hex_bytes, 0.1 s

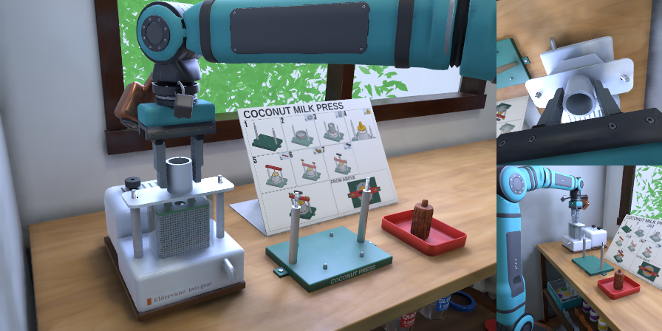R -108 233 620, 0 100 0, -87 0 -49, 48. Camera 1265, 1 32 95, 100 -2 0

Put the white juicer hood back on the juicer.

8008008008008008007E7
